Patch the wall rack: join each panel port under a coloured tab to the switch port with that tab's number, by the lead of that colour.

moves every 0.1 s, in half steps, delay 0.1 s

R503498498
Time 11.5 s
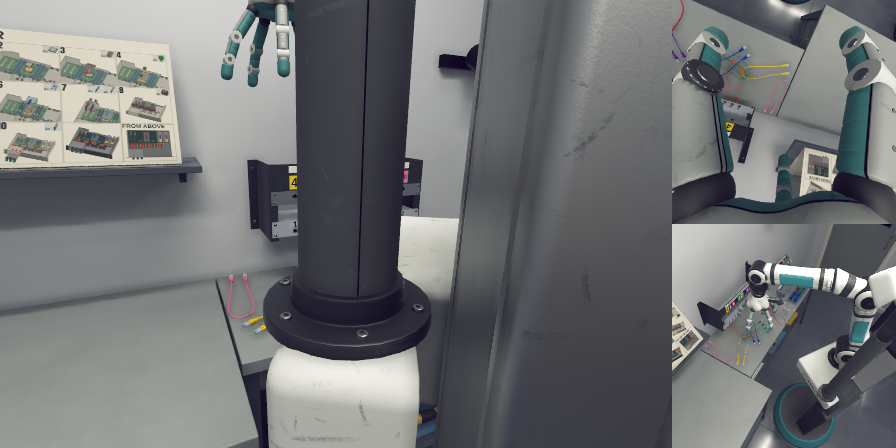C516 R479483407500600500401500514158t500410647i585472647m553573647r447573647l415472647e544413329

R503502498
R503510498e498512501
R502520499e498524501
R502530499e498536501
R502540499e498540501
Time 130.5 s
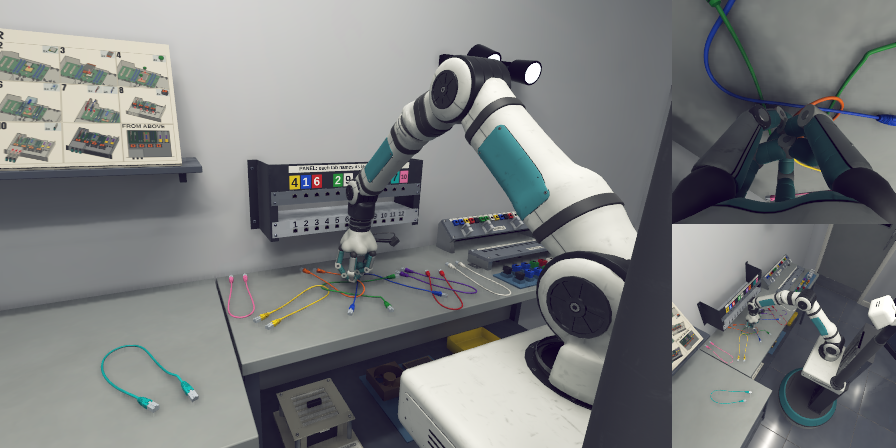C516 R517607480497600504419500441008t500505638i486505615m506514638r494515639l521508589e556488400

R512452468509508506500t500517482
R511452466508510504500
R512452468508510504500
R513456469506510506500t500516484
R508472480t500516485
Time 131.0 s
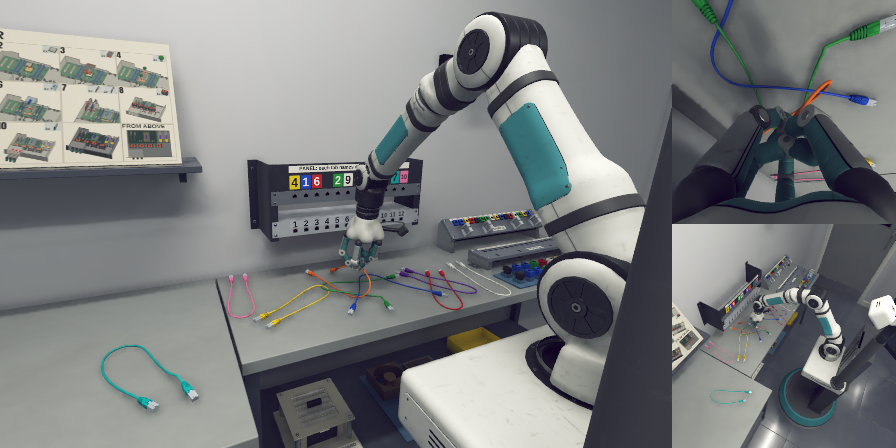C516 R520594473493599513414501448008t500505638i486505615m506514638r494515639l521508589e561476388

R504490492501502502500
hold
R503498501
Rt500516483
hold
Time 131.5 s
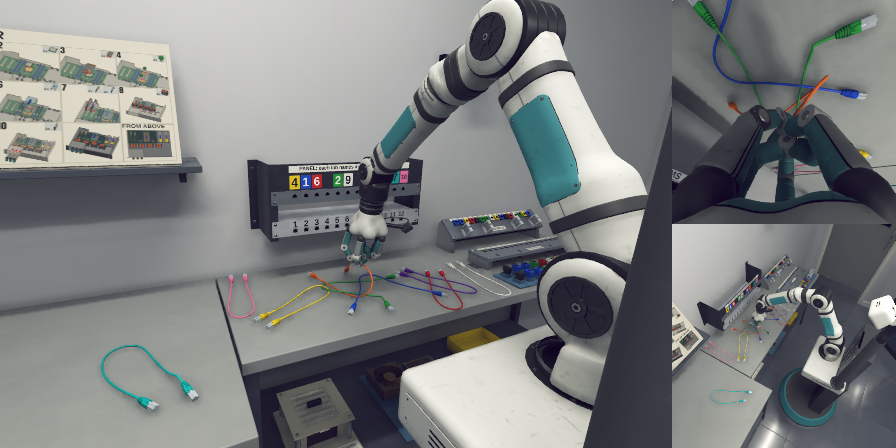C516 R521591470492599514413500451008t500505638i486505614m506514638r494515639l521508589e563473384

Rt500517482
hold
Rt500516484
Rt500516485
R504494499
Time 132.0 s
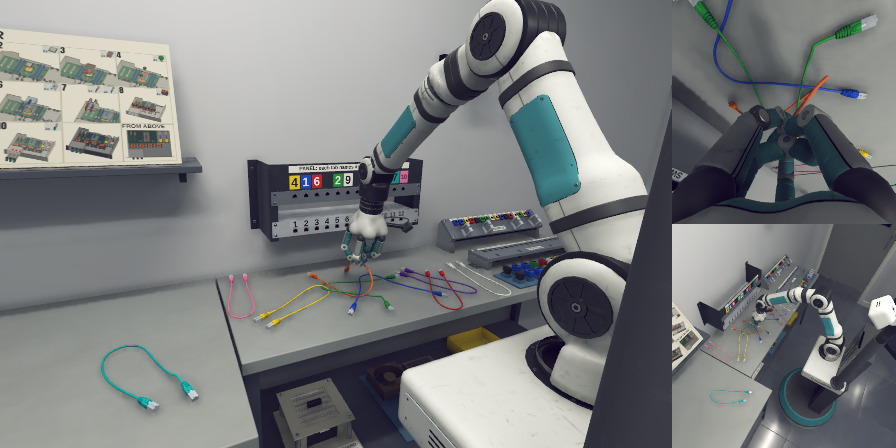C516 R521591470492599514413500451008t500505638i486505614m506514638r494515639l521508589e563473384

R506490498503500501500
R506490498
Rt500516484
Rt500516483
Rt500516482
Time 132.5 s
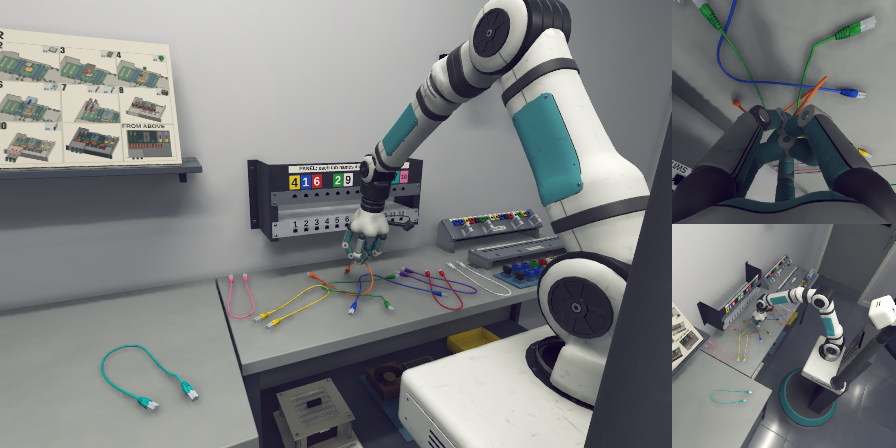C516 R521589470491598516413500451009t500505638i486505614m506514639r494515639l521508589e564473383

hold
Rt500516484
Rt500516485
R504492492
R508484483
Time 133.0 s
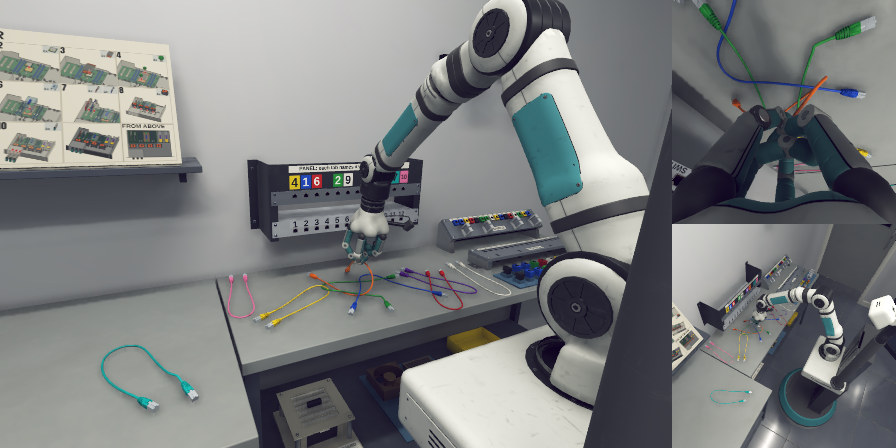C516 R521590470492598515413500451008t500505638i486505614m506514638r494515639l521508589e564473383

R510476469503500501500
R514468459t500516484
R516464456t500516483
R516464456501500502500t500516482
R514464459
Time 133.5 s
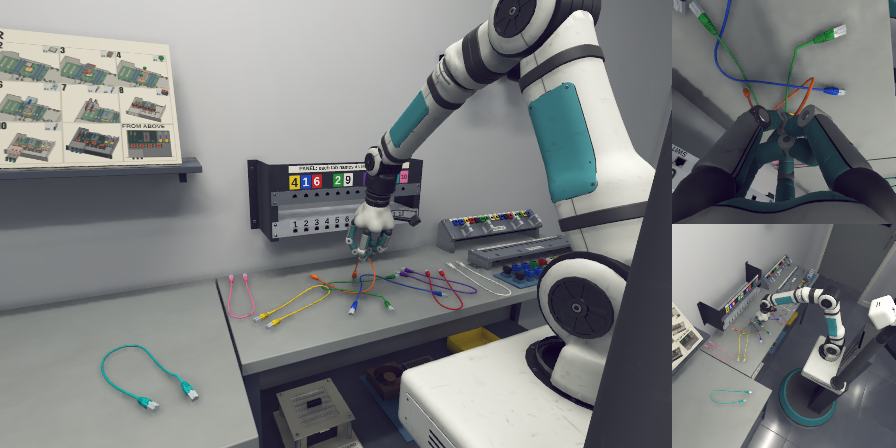C516 R524583462491598517413501451009t500505638i486505614m506514639r494515639l521508589e568468374

R513460462503500501500t500516485
R511456466
R509452470503500501500
R506450477
R502446484504500502500
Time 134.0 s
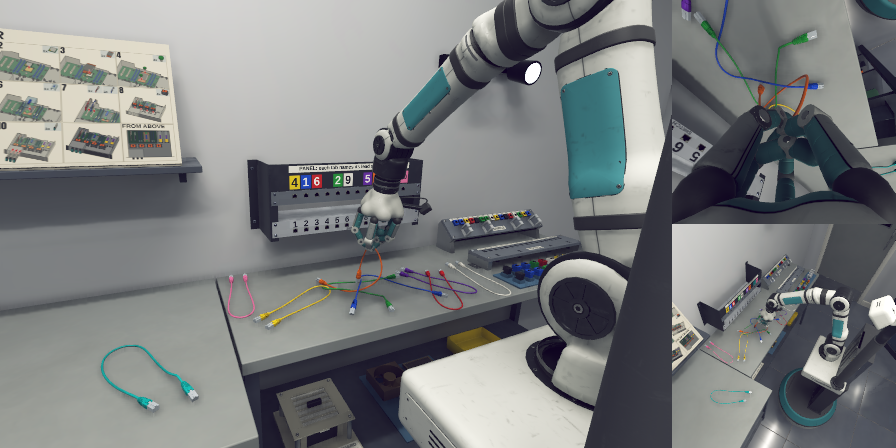C516 R527573453491598519413501451009t500505638i486505614m506514638r494515639l521508589e574463361

R500444490t500516484
R498444494502498503500t500516483
R498444497502500503500t500516482
R497444499504500502500
R496442501504500502500t500516485
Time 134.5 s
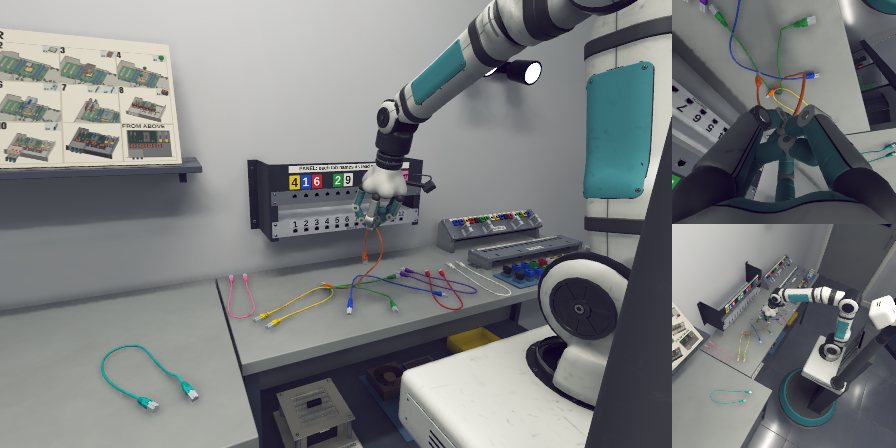C516 R526558450488597522413501451008t500505638i486505614m506514638r494515639l521508589e578461352

R497442502
R498444504504500502500
R497444507
R498444508504500502500
R498444508t500516484
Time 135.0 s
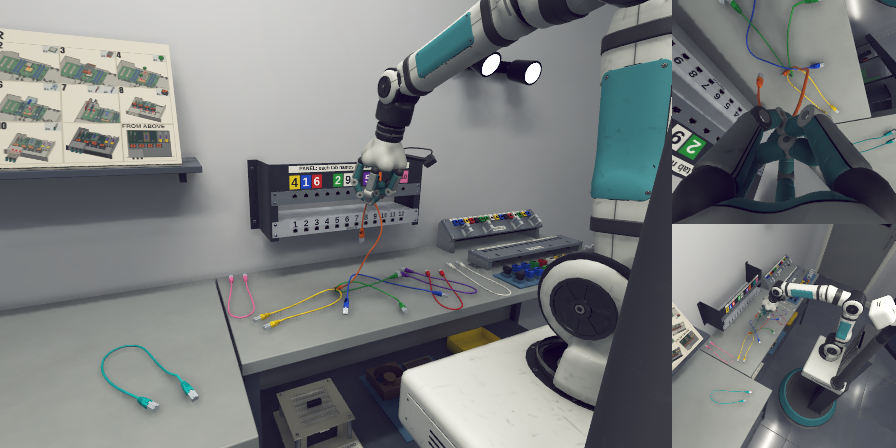C516 R525545451487596525413501451009t500505638i486505614m506514639r494515639l521508589e580461348

R498444508504500502500t500516483
R498446508t500516482
R500454507
R499466506501500502500t500515485
R499482503
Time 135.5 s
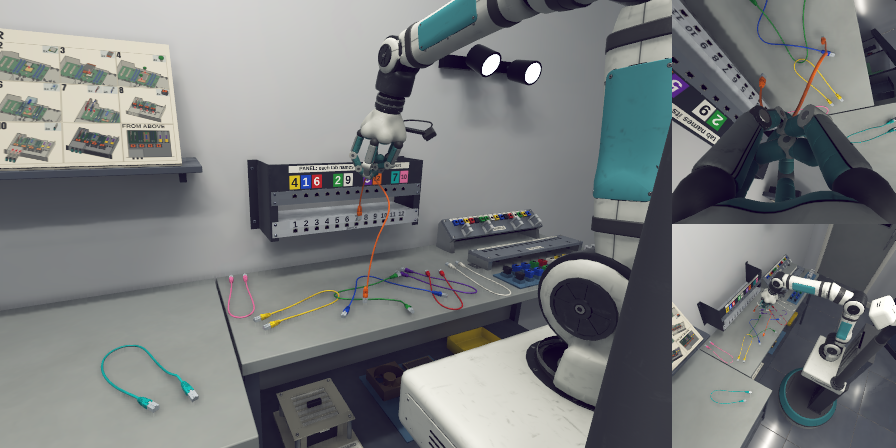C516 R523529454486595528413501451008t500505638i486505614m506514638r494515639l521508589e581461347

hold
R504498499
hold
Rt500516484
Rt500516483
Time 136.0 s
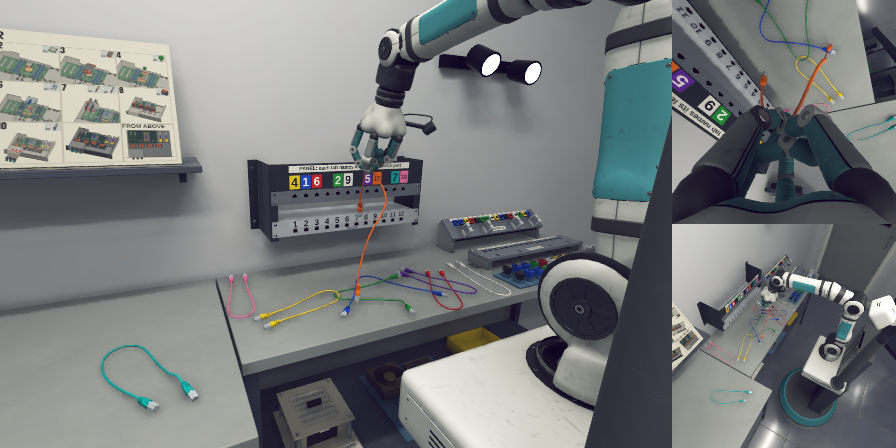C516 R523527454485595528413501451009t500505638i486505614m506514638r494515639l521508589e581461347

Rt500517482
hold
Rt500516485
hold
hold
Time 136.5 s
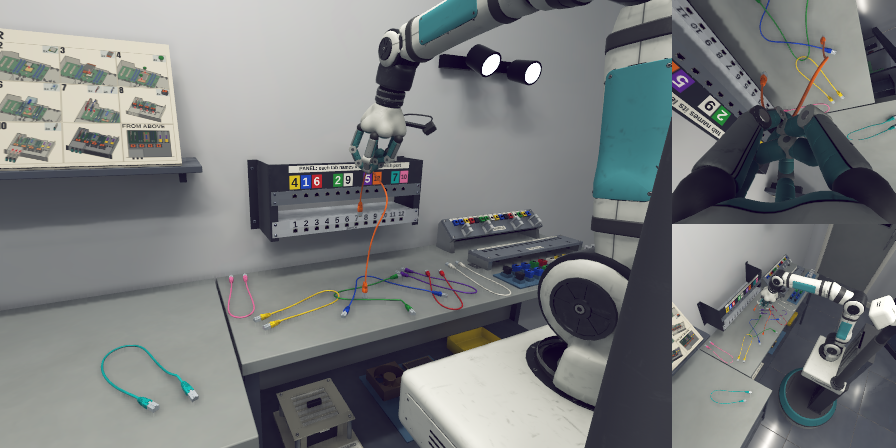C516 R523527454485595528413501451008t500505638i486505614m506514638r494515639l521508589e581461347

hold
hold
Rt500516484
Rt500516483
Rt500516482
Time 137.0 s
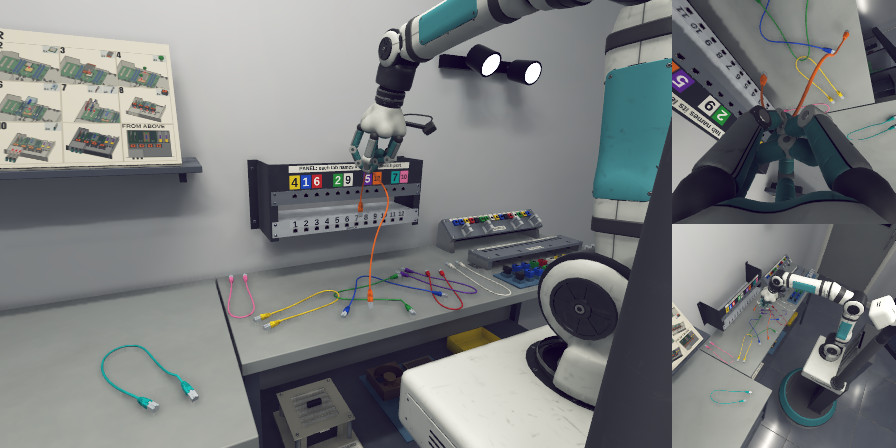C516 R523527454485595528413501451009t500506638i486505614m506514639r494515639l521508589e581461347

hold
Rt500516485
hold
hold
hold
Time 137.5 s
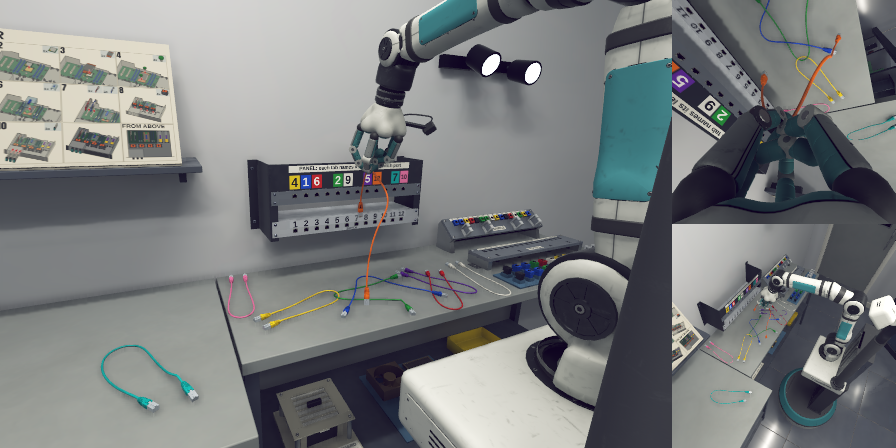C516 R523527454485595528413501451008t500505638i486505614m506514638r494515639l521508589e581461347

hold
Rt500516484
Rt500516483
Rt500516482
hold
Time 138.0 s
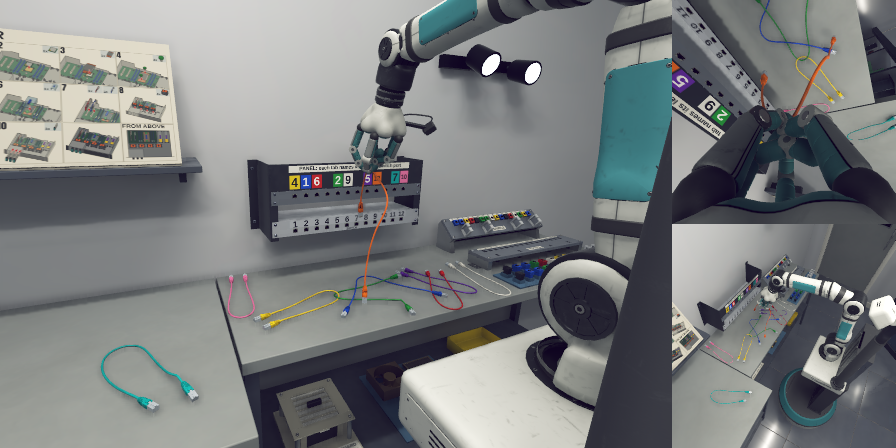C516 R523527454485595528413501451009t500506638i486505614m506514639r494515639l521508589e581461347

Rt500515485
hold
hold
hold
hold
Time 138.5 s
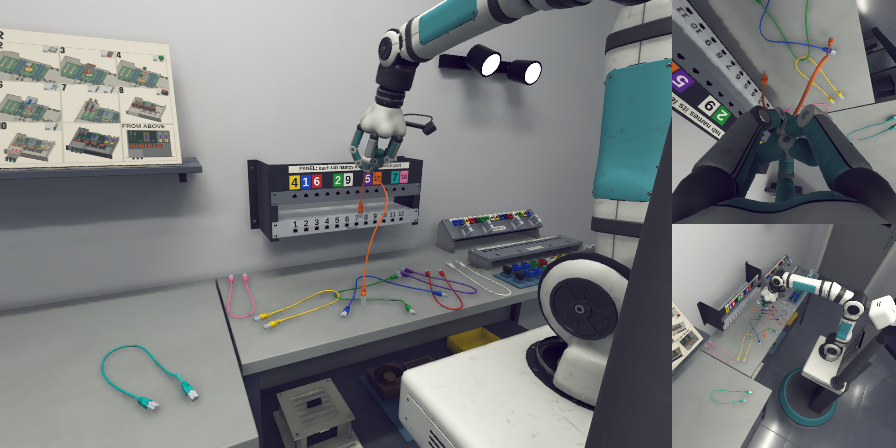C516 R523527454485595528413501451009t500505638i486505614m506514638r494515639l521508589e581461347

Rt500516484
Rt500516483
Rt500516482
hold
Rt500516484
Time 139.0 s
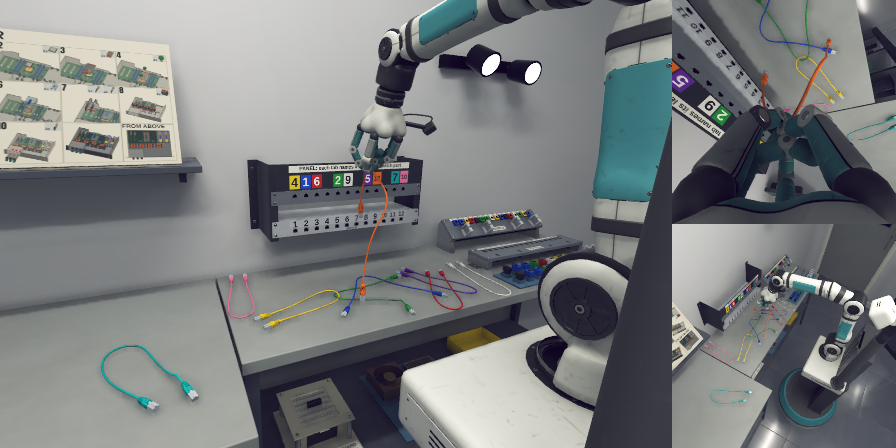C516 R523527454485595528413501451009t500505638i486505614m506514639r494515639l521508589e581461347

Rt500516485
hold
hold
hold
Rt500516484
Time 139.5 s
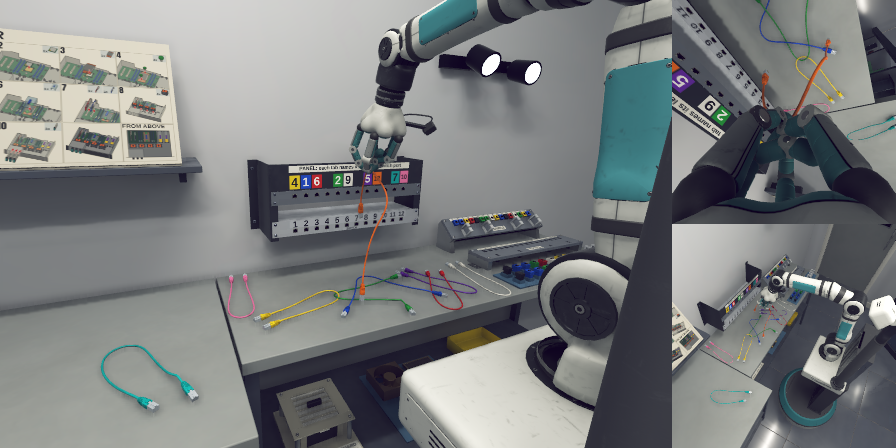C516 R523527454485595528413501451008t500505638i486505614m506514638r494515639l521508589e581461347

Rt500516483
Rt500516482
hold
Rt500516485
hold
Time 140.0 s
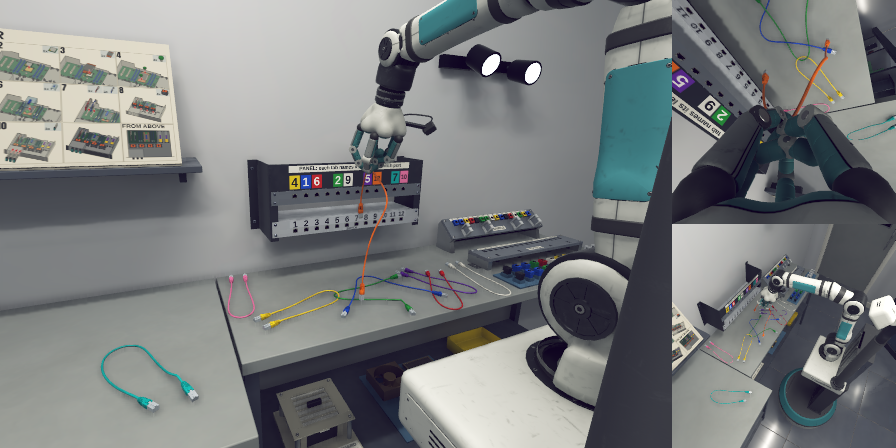C516 R523527454485595528413501451008t500505638i486505614m506514638r494515639l521508589e581461347

hold
hold
hold
Rt500516484
R501498497500502500500t500516483
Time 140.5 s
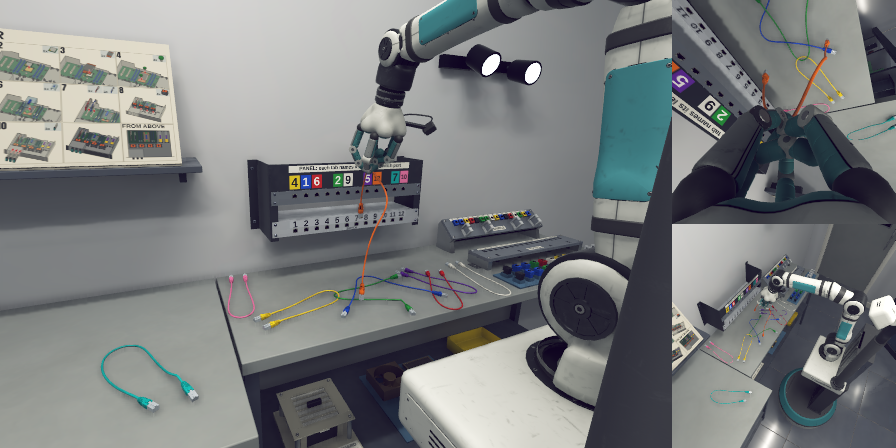C516 R523527454485595528413501451009t500505638i486505614m506514639r494515639l521508589e581461347

R496494493499506503500t500516482
R490490490498512504500
R485486486494518506500t500516485
R479484480494524509500
R473482477492530510500
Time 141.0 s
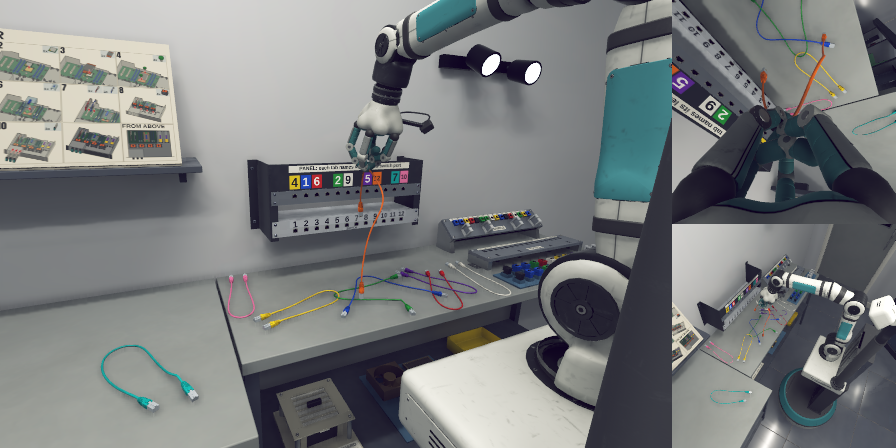C516 R521525452485595528409498458008t500505638i486505614m506514638r494515639l521508589e581461347

R468480474489534512500
R461480471488540515500
R454480468490548517500t500516484
R449480464488554518500t500516483
R446482467486558519500t500516482
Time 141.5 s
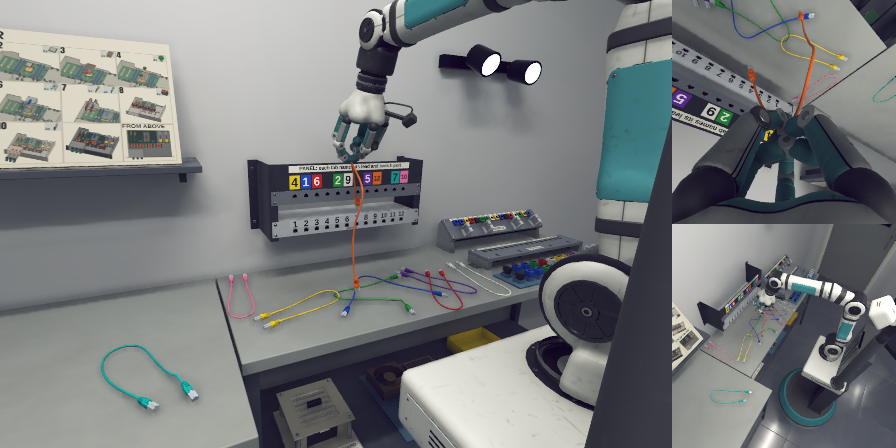C516 R510521445483595525402484492009t500506638i486505614m506514639r494515639l521508589e580461347

R444486468486560519500
R444492468486560519500t500515485
R444494470485560520500
R443496473485562520500
R444498475483562518500
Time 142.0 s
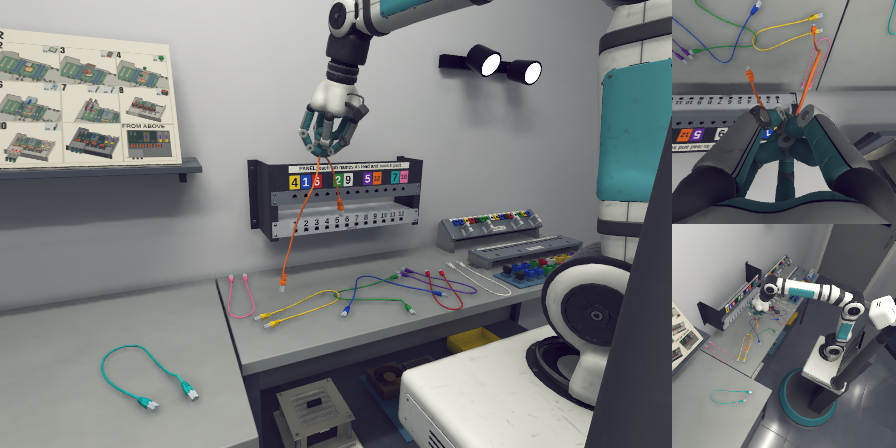C516 R496518437481595523413472542008t500505638i486505614m507514638r494515639l521508589e577461348

R444500475482560517500
R444500475482560517500t500516484
R444500475484562516500t500516483
R444500475484562516500t500517482
R443500473482560517500
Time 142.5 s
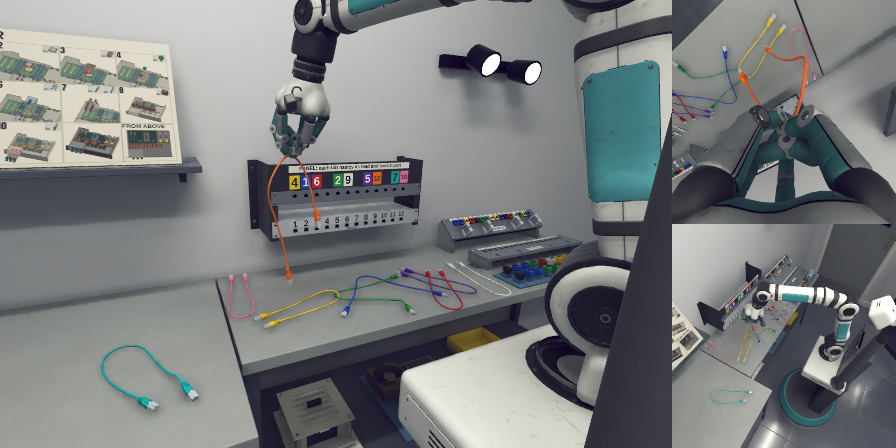C516 R479518429478596520460472588009t500505638i486505614m507514639r494515639l521508589e571462352

R442500474482560517500t500516485
R443500476481560515500
R444500475481560515500
R444500475481560515500
R444500475481560515500
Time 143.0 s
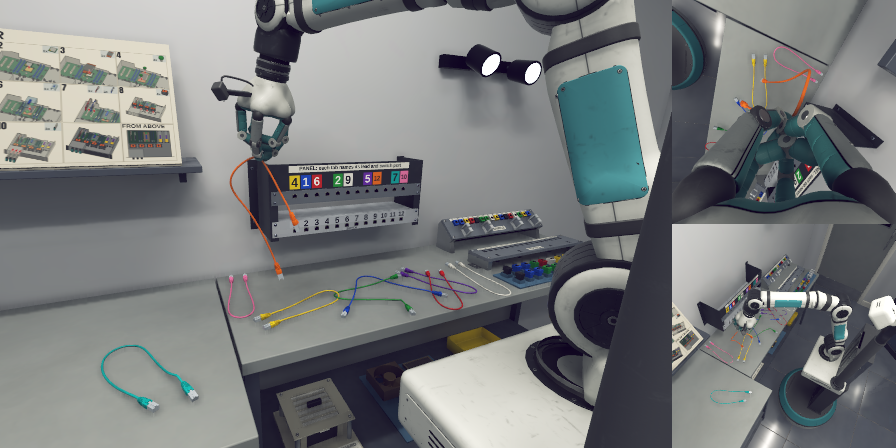C516 R462519423476596517517487598009t500505638i486505614m507514639r494515639l521508589e563464356

R443500473482560512500t500516484
R443502473482560512500t500516483
R442508474482558512500t500516482
R443512476482554512500
R445518477483550511500t500516485
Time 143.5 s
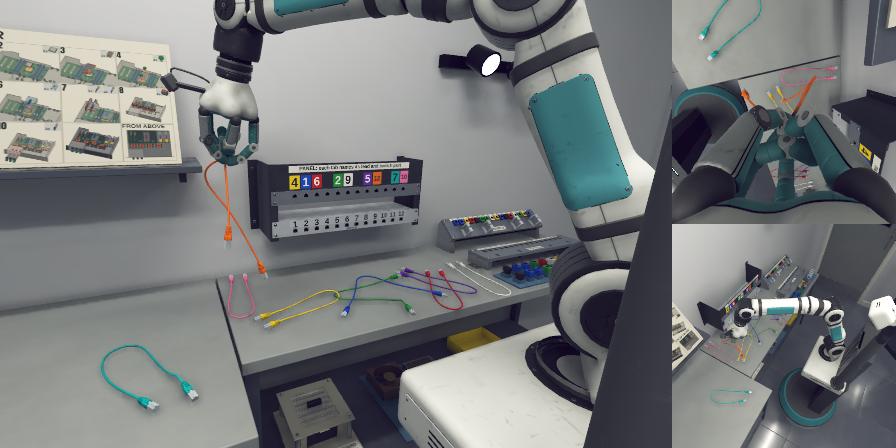C516 R446520416474596515566506575009t500505638i486505614m507514639r494515639l521508589e552468359

R449524479485546510500
R452530482487540509500
R456532484488534508500
R461532485490528507500
R468530488493522504500t500516484
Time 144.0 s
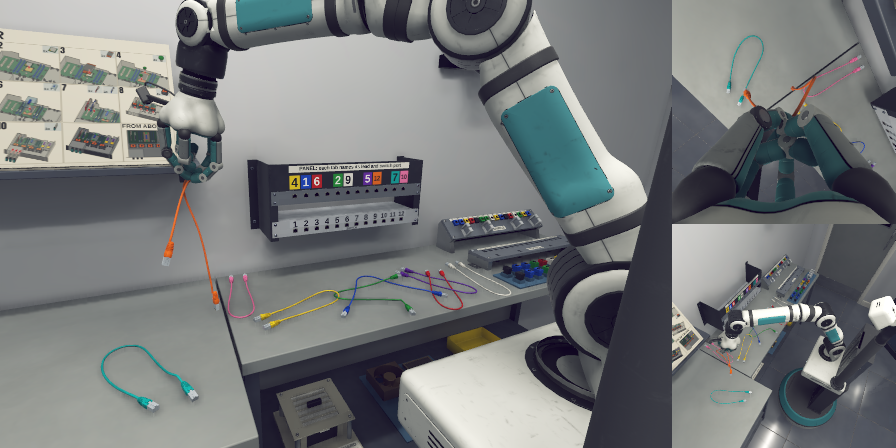C516 R431528411472595512589520541009t500506638i486505614m507515639r494515639l521508589e542473361

R473528492495516503500t500516483
R479526495497510502500t500516482
R487522495496506501500
R492518496t500515485
R496510498
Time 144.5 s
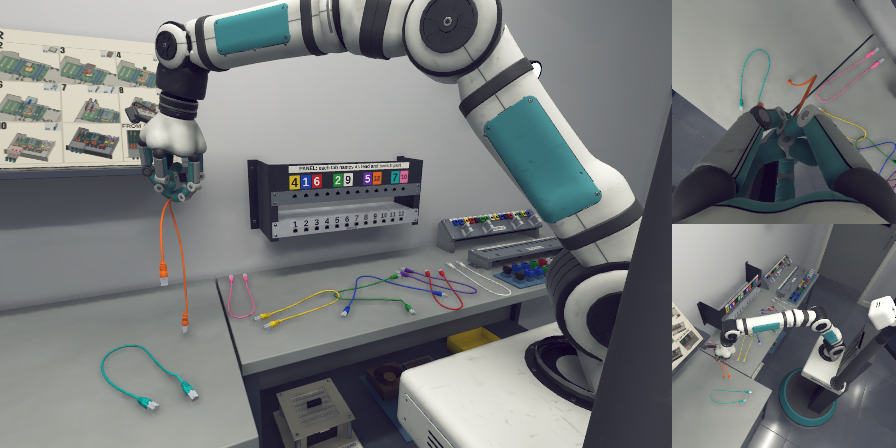C516 R424536409472595511593524527009t500505638i486505614m507515639r494515639l521508589e536477362

hold
hold
R503498498
Rt500516484
Rt500516483
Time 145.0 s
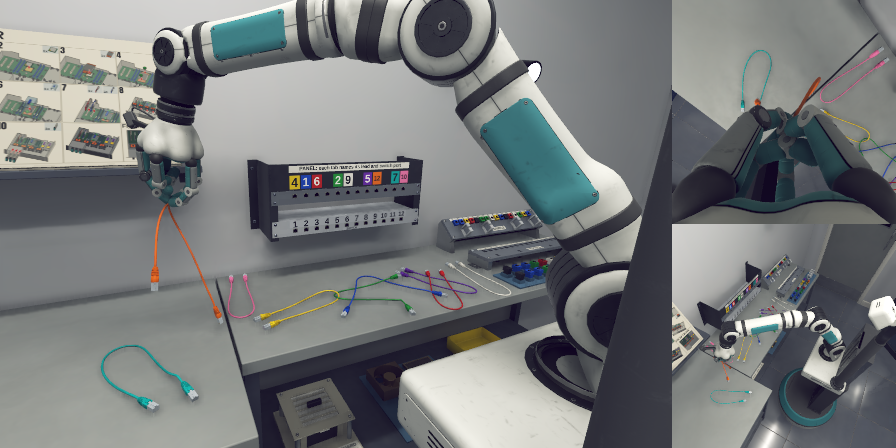C516 R423537408472595511593524527009t500505638i486505614m507515639r494515639l521508589e535477362

Rt500516482
hold
Rt500516485
R495504496
R469524487500498500500
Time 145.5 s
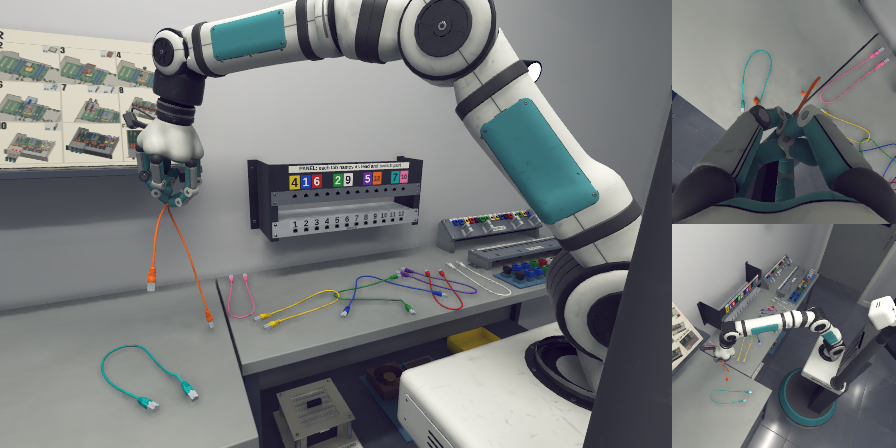C516 R423538408472595511593524527009t500505638i486505614m507515639r494515639l521508589e535477362

R447544478500496500500
R436554473500494500500
R438554472499494503500t500516484
R439552471499494503500t500516483
R439550471499494503500t500516482
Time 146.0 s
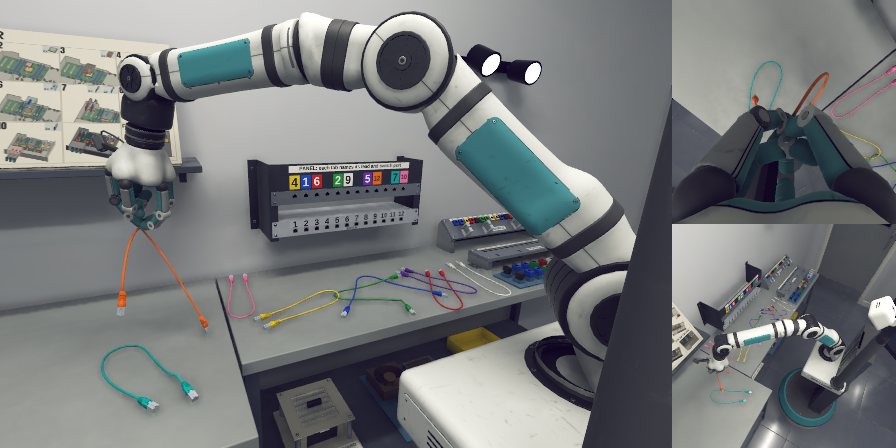C516 R409549403472596509592524531010t500506638i486505614m507515639r494515639l521508589e524487363

R439552471501494502500
R446554467500492500500t500515485
R460556462501486497500
R472556456501480494500
R485556452502478492500
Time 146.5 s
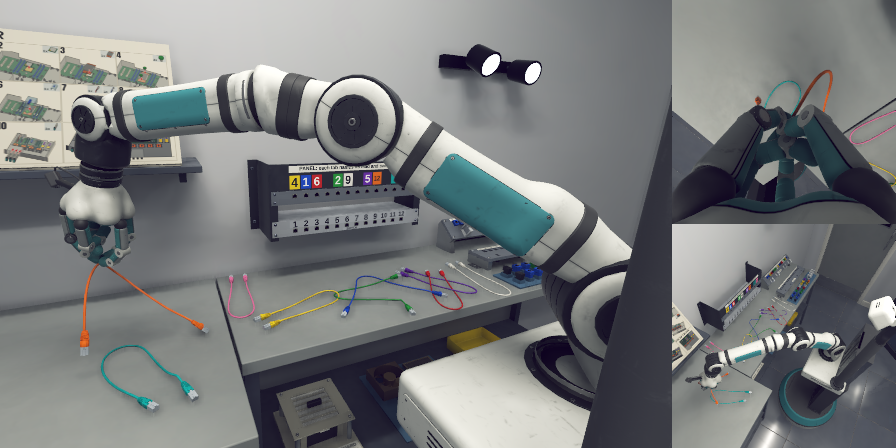C516 R394564394472596507590523538009t500505638i485505614m507515639r494515639l521508589e510503363

R490556449502476492500t500516485
R492556450502474492500t500516484
R494558451502474492500t500516483
R495560460503478493500
R498562475505484497500
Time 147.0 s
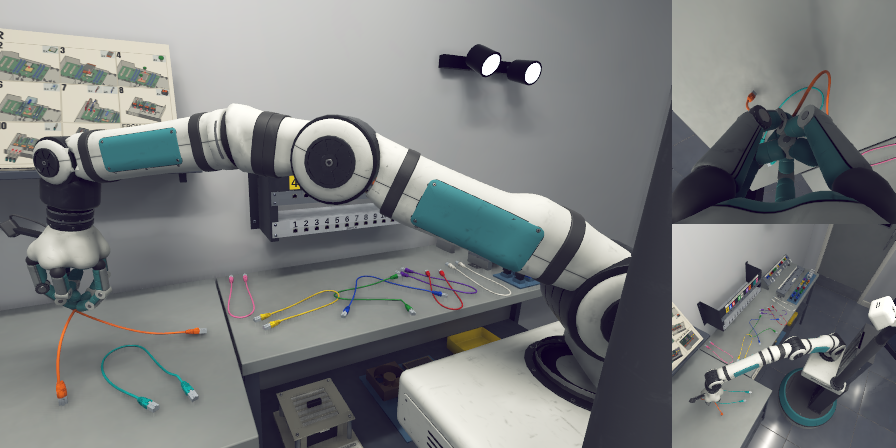C516 R390580381479598503580515558009t500506638i486505614m507515639r494515639l521508589e504513359

R501562497504490502500t500516485
R503562512503496508500
R505560521504500509500
R503554519503500508500t500515485
R502546513502500506500
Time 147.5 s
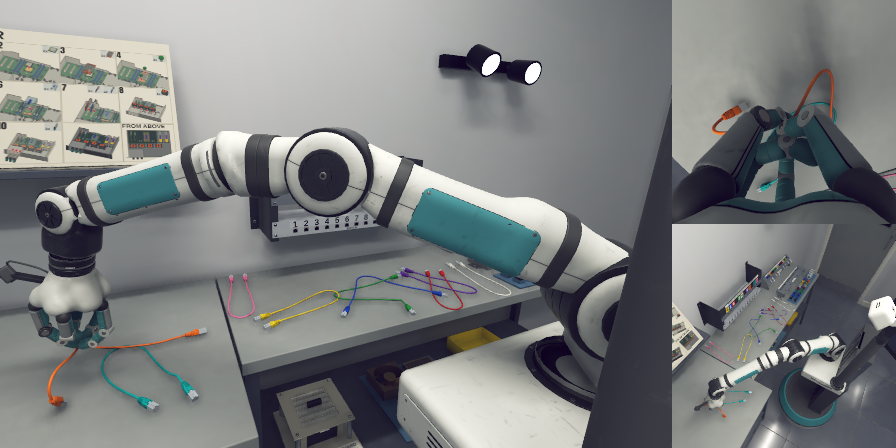C516 R389596380478597505575514564009t500505638i485505614m507515639r494515639l521508589e503516358

R503538508502500506500t500516484
R505532504t500516483
R504526502t500516482
R503524501
R502520499t500516485
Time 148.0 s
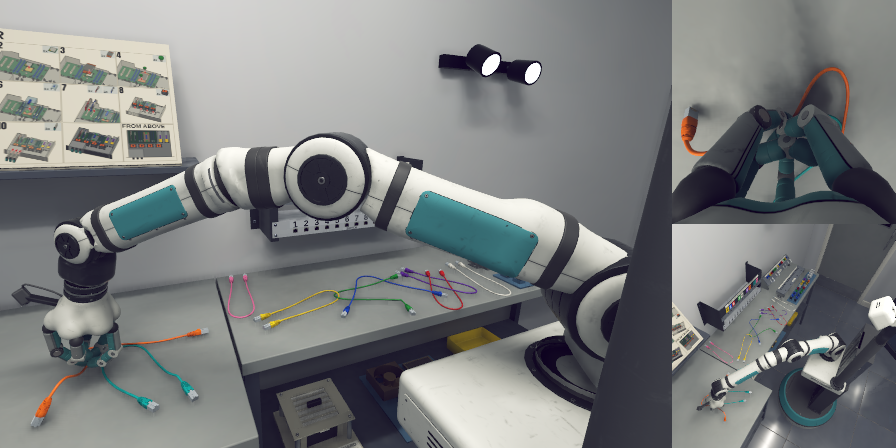C516 R389607383473596506574517565009t500505638i486505614m507515639r494515639l521508589e502518359

hold
hold
R504496499
hold
Rt500516484
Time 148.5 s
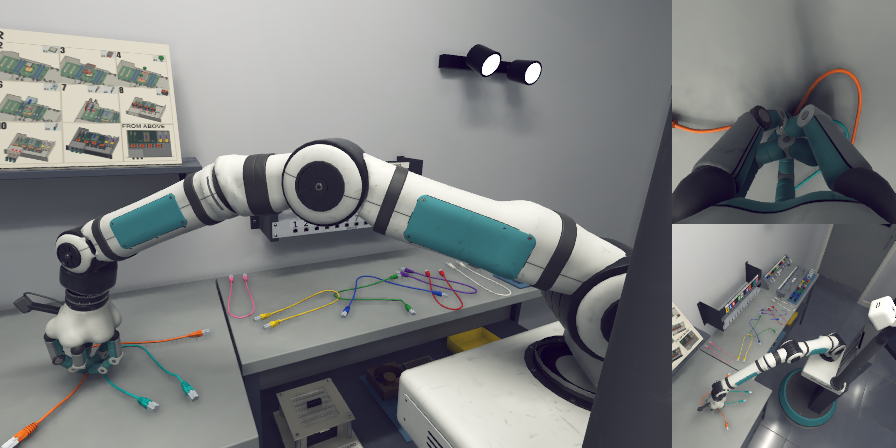C516 R389611383473596506574517565009t500505638i485505614m507515639r494515639l521508589e502519360

Rt500516483
Rt500516482
hold
Rt500496501m499493500r501492500
Rt500489504
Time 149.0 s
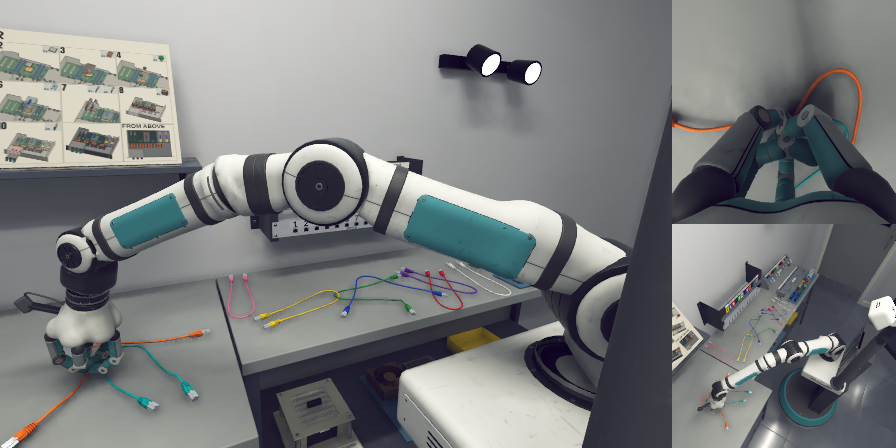C516 R389611383473596506574517565009t500505638i485505614m507515639r494515639l521508589e502519360

Rt500489504m498493500r501493500
Rt500489503m499497501r500498501
Rt500489503m499500502r500500503
Rt500489503m500501503r500501503
Rt500489502m501502503r499502503
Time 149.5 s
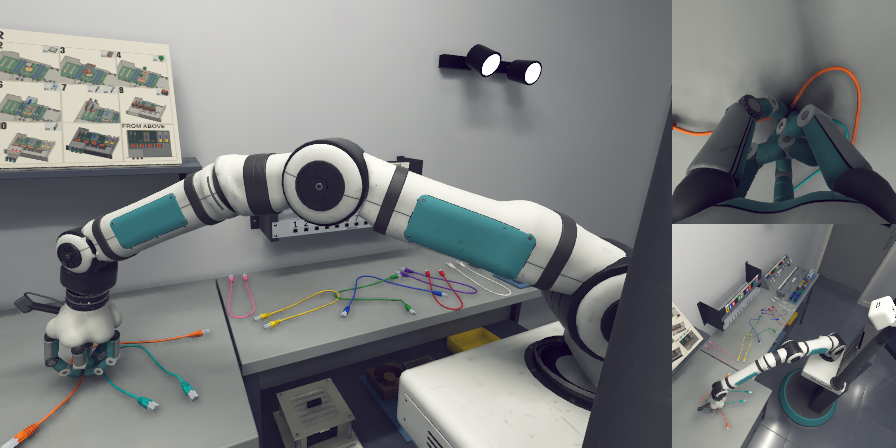C516 R389611384473596506574517565005t500491643i485505614m507509641r493509641l521508589e502519360

Rt500491501m501502503r499503503
Rt500495499m502503503r498505503
Rt500500498r498506504
Rt500503497m501502502r497507504
Rt500504497m502503503r497508505
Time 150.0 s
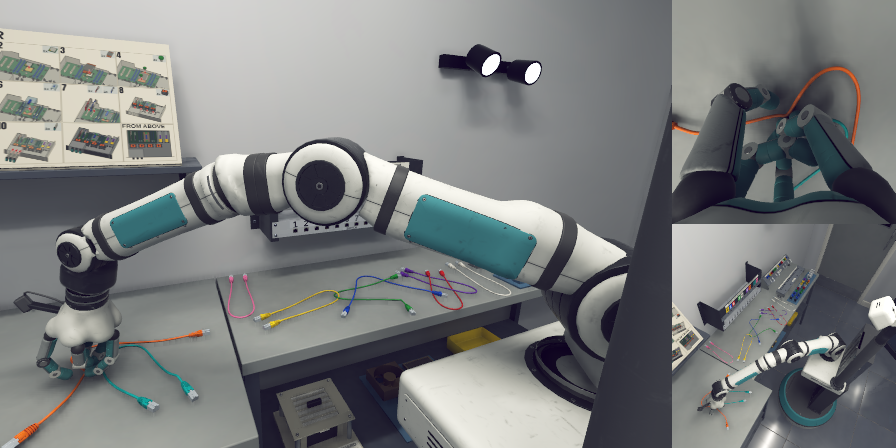C516 R389611383473596506574517565016t500478644i485505614m509512646r493510644l521508589e502519360

Rm502504503r496509505
Rt500501499m502505503r495510505
Rr493511505
Rt500499501m502504501r492511505
Rt500498502m501503500r491511506
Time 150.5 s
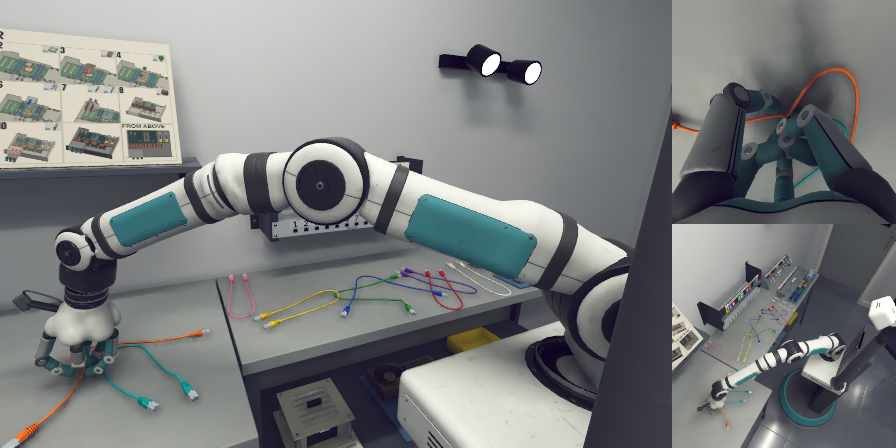C516 R389610383473596506574517565017t500482641i485505614m510514648r492512646l521508589e502519360

R504504499t500499500m501501498r490510505
Rt500501498m499497499r499500501
R506498498t500501498m499497499r499500501
R506488498t500501498r498501502
Rt500501498r497502503
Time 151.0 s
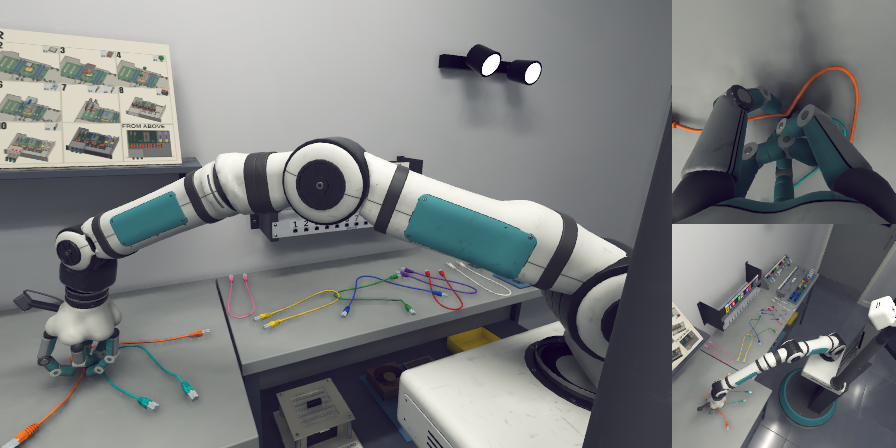C516 R389610383473596506574517565017t500482640i485505614m510514647r491512646l521508589e502519360

R502490499t500501498r499501501
Rt500502498
Rt500502497r501499498
hold
R504492499r501500499
R504484499
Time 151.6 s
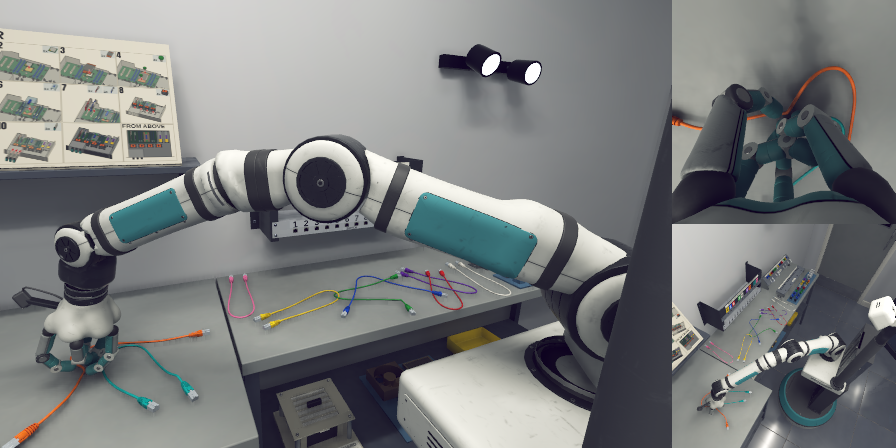C516 R389609383473596506574517565016t500485636i485505614m510513647r490513646l521508589e502518359

R508474502
R522464504499496498500
R538456510501492497500
R549454515502490496500
R554456516504490495500
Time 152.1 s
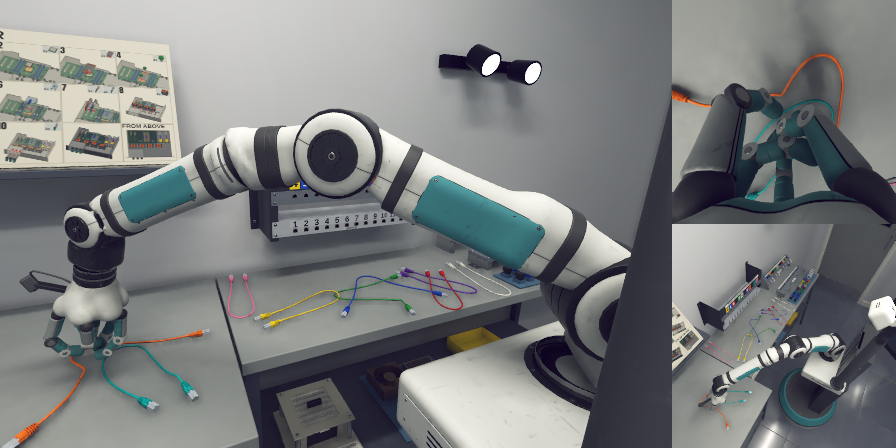C516 R394601385474596505572516567016t500485636i485505614m510513647r491513646l521508589e505511360

R554456516503488493500
R554456516501488494500t500500501
R556456515501488494500
R556456515504488495500
R556456515504488495500t500499501
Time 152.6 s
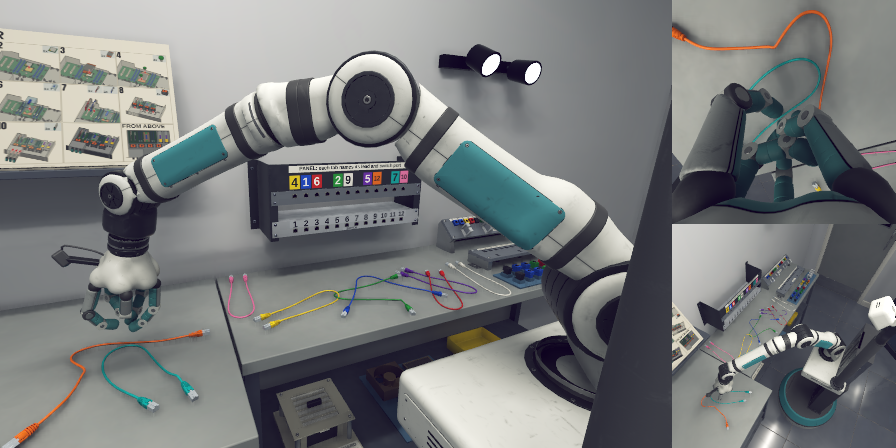C516 R409589390478597505565511575016t500485637i485505614m510513647r491513646l521508589e515496361

R557458517503488493500t500499501
R556456518503488493500t500499501
R545464513502490496500t500499501
R525480505t500499502
hold
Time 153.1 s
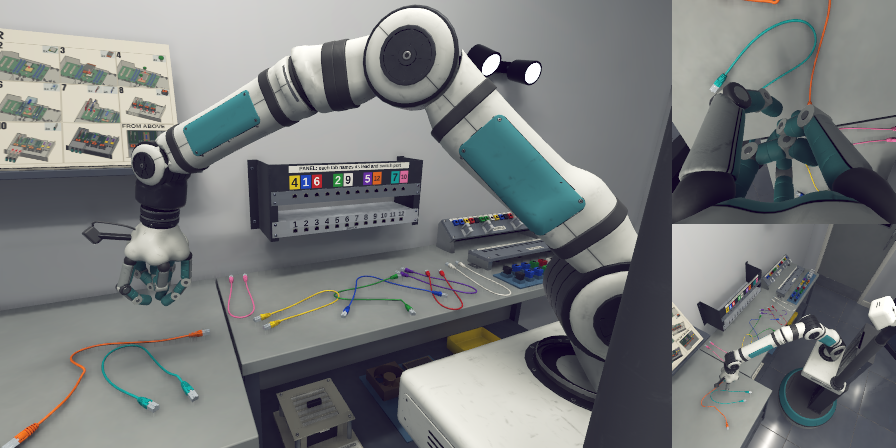C516 R422580394481598506557507582017t500483638i485505614m510513647r491513646l521508589e525485361

Rt500499502
Rt500499502
Rt500499502
Rt500498502
R507498503499488498500t500509491i531490530m496494486r504494486l472490547
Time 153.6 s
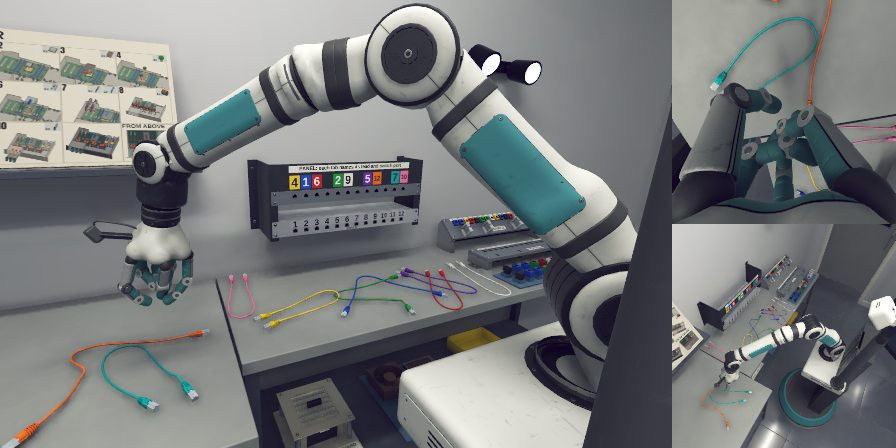C516 R422580394481598505557506582018t500482642i485505614m510513647r491513646l521508589e526484361

R512498511499464496500t500506491i592470536m499499490r501499490l411470562
R518498517498446494500t500500493i622461511m501502490r498502490l375459540
R521496517498440494500t500495497i601468489m504506497r495507497l391464508
R520496518498438494500t500495498m503504496r497504496
R521496517500438493500t500497499r498503498l478493487
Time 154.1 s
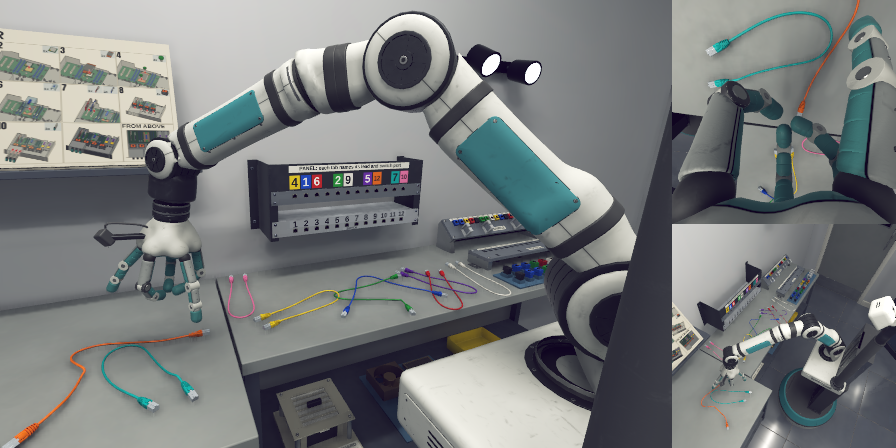C516 R425580397485599498522505598018t500483634i601467639m510514635r490514634l406469643e526485364

R521498517500438493500i508498494l488496491
R521498517501438494500l491497492
R520498515503438493500
R520496515503438493500l497499497
R520496515504438495500
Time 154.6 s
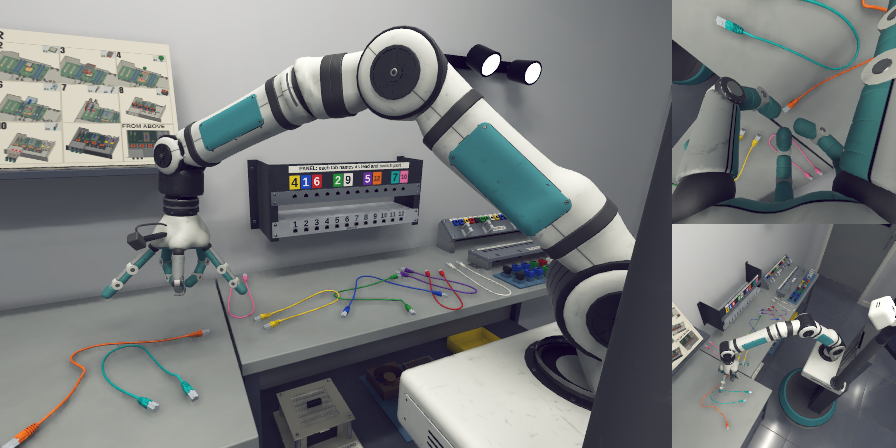C516 R430580402495600493465505594022t500481633i613464629m511515632r489516633l391464632e524488368

R520498518504440495500
R521498517506440494500l496499496
R520498515507438496500
R520496515508438497500
R522496514506438498500
